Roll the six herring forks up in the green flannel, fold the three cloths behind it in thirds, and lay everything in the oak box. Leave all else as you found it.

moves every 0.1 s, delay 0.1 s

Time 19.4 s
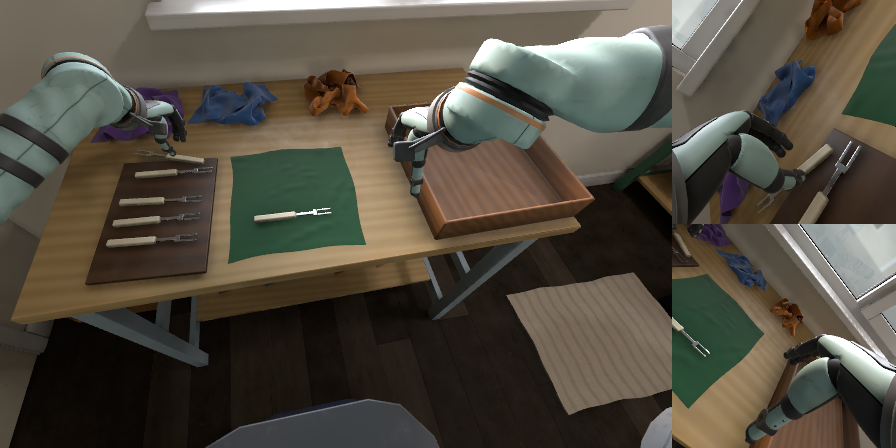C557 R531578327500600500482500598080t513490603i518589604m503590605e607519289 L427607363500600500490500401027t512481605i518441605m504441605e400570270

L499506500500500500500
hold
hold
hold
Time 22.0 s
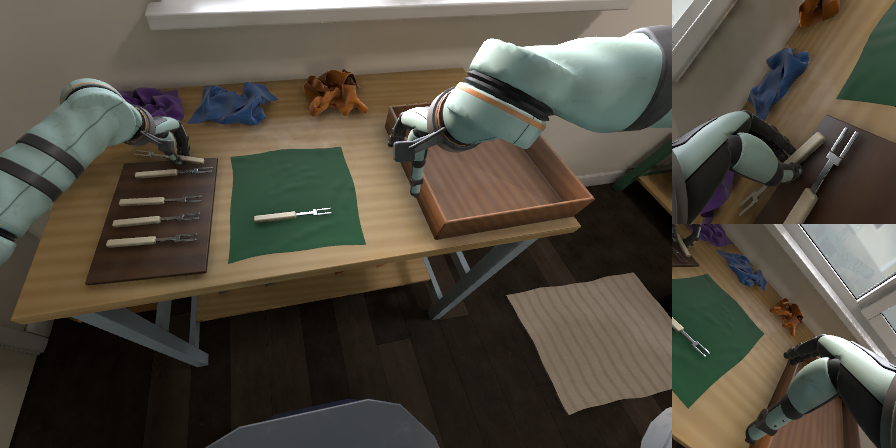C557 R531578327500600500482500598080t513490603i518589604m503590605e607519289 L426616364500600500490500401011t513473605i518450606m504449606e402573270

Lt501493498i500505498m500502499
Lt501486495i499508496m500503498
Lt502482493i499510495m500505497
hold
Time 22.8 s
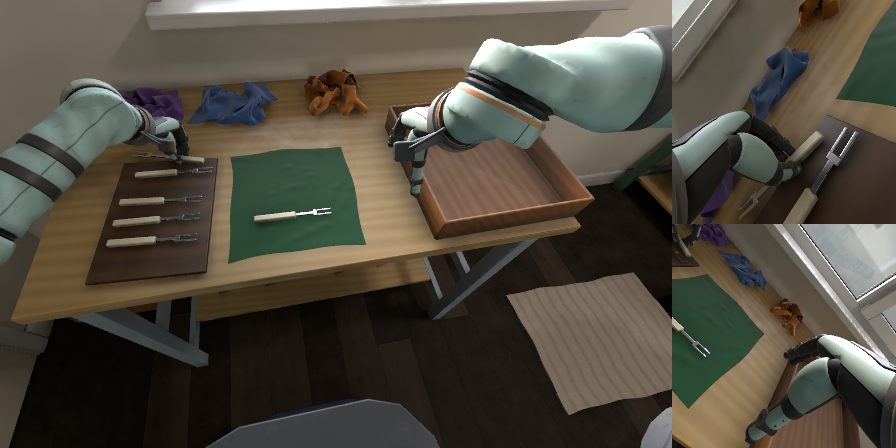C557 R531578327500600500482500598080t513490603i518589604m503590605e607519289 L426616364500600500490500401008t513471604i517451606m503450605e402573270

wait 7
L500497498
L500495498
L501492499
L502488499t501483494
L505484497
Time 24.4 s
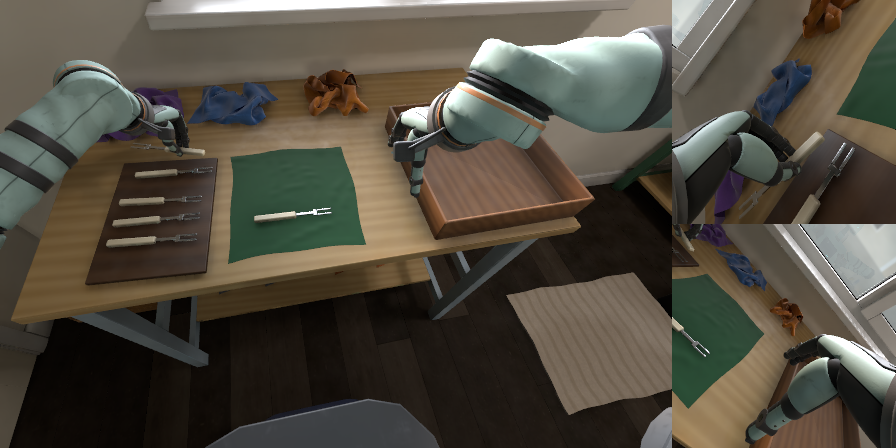C557 R531578327500600500482500598080t513490603i518589604m503590605e608519289 L430607362500600500491500400008t512471604i517451606m503450605e401571270

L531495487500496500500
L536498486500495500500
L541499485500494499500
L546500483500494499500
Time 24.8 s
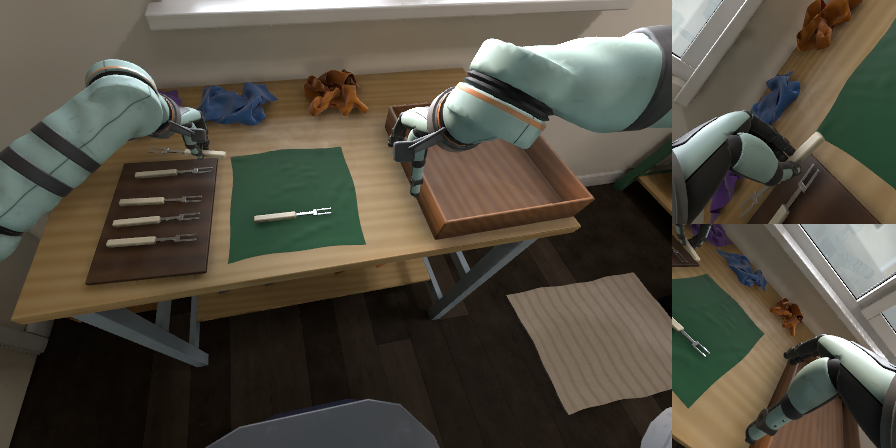C557 R531578327500600500482500598080t513490603i518589604m503590605e607519289 L443605357500600500498500400008t512471604i517451606m503450605e403572271

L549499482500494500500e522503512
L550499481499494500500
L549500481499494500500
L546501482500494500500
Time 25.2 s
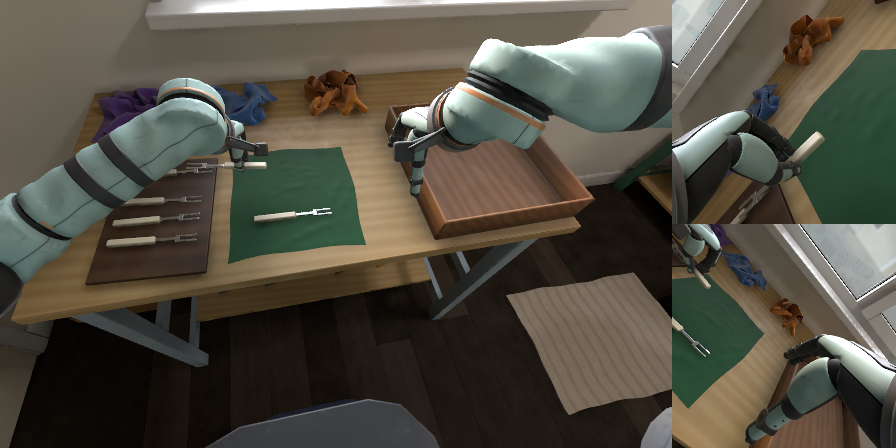C557 R531578327500600500482500598080t513490603i518589604m503590605e607519289 L464605349500600500508500400008t512471604i517451606m503450605e412574275

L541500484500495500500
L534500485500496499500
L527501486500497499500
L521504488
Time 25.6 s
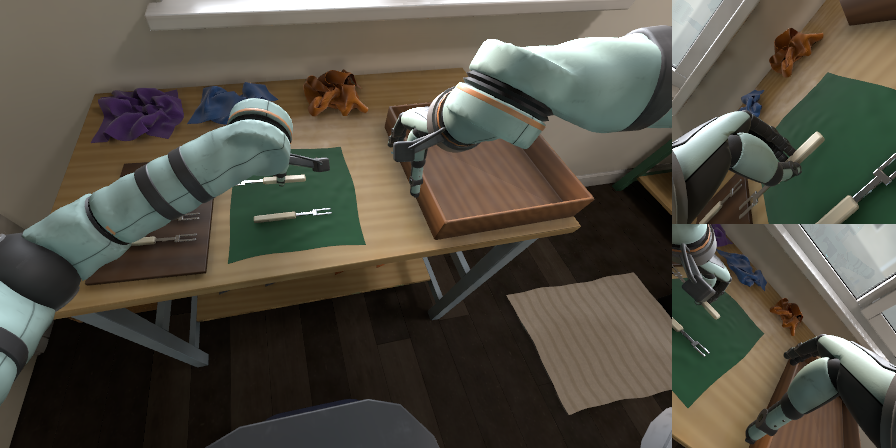C557 R531578327500600500482500598080t513490603i518589604m503590605e607519289 L482606343500600500515500401008t512471604i517451606m503450605e424577279

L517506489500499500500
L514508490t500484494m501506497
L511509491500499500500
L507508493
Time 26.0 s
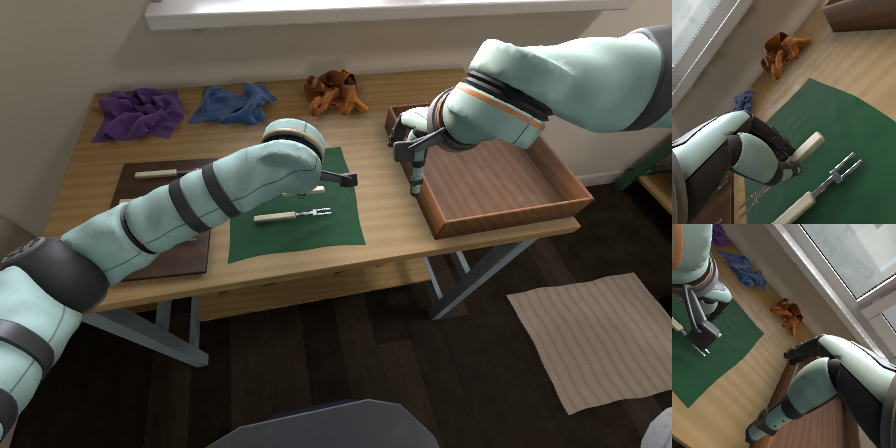C557 R531578327500600500482500598080t513490603i518589604m503590605e607519289 L491609338500600500517500402008t512471604i517451606m503450605e430579279

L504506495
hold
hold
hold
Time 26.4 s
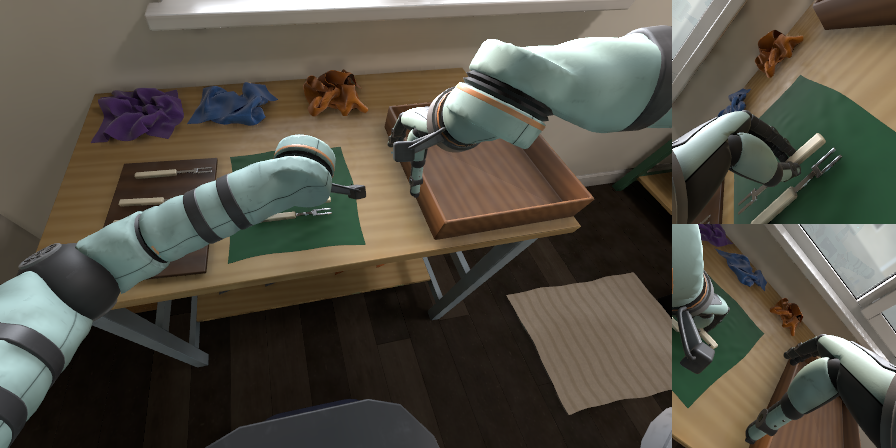C557 R531578327500600500482500598080t513490603i518589604m503590605e607519289 L493613336500600500518500402008t511471604i517451606m504450605e432581279

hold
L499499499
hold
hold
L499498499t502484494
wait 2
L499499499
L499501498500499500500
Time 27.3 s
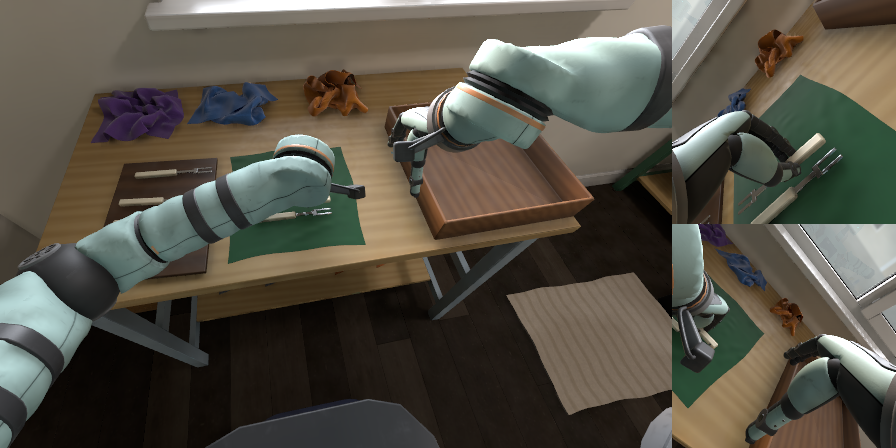C557 R531578327500600500482500598080t513490603i518589604m503590605e607519289 L493613337500600500518500402008t512471604i517451606m504450605e431581279

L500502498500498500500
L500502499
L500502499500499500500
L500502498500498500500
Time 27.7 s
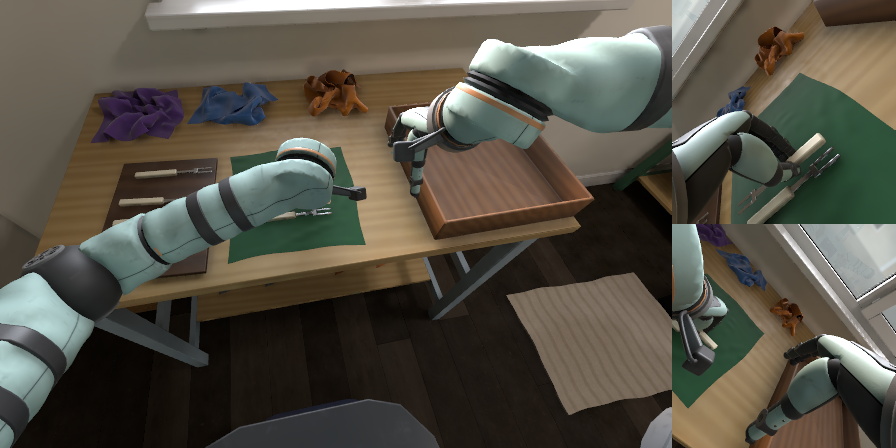C557 R531578327500600500482500598080t513490603i518589604m503590605e607519289 L493614336500600500520500402008t512471604i517451606m504450605e432582279

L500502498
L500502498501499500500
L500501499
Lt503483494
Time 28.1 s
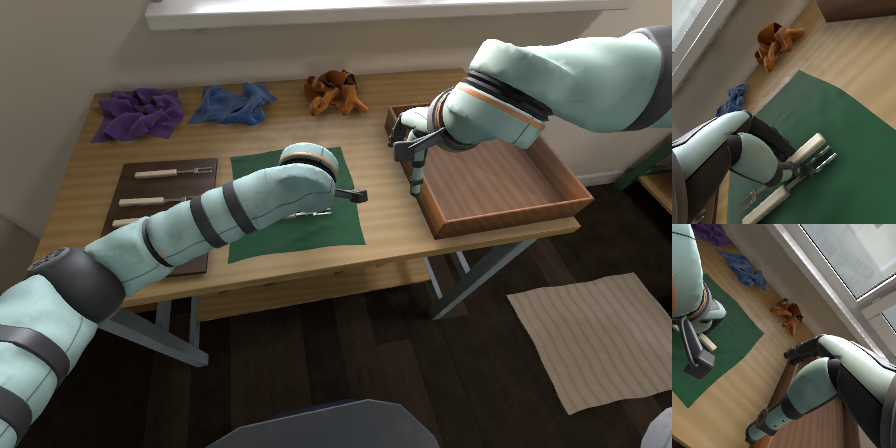C557 R531578327500600500482500598080t513490603i518589604m503590605e607519289 L493616336500600500522500402008t512471604i517451606m504450605e433583278

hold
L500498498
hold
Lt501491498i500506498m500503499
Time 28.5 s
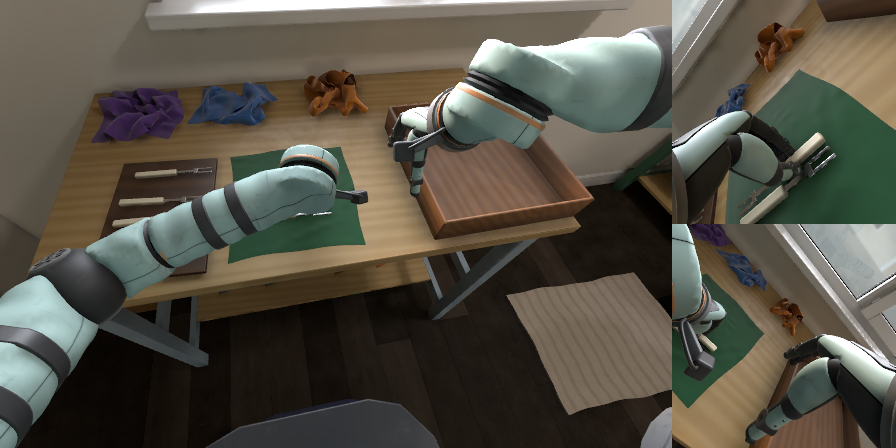C557 R531578327500600500482500598080t513490603i518589604m503590605e607519289 L494616336500600500522500402008t512471604i517451606m504450605e433583278

Lt499500500i500501500m500500501
L499498499t500501500i500499500m500499500
Lt500501500i500498500m500498500
Lt500501499i500498499m500498499
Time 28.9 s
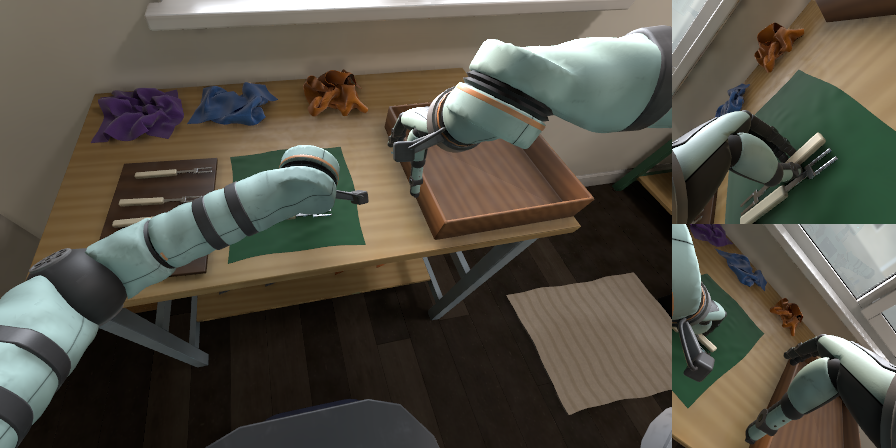C557 R531578327500600500482500598080t513490603i518589604m503590605e607519289 L494616336500600500522500402011t512473605i517450606m504449606e433583278

Lt500502500i500497500m500497500
Lm500498500
Li500497500m500499500
hold
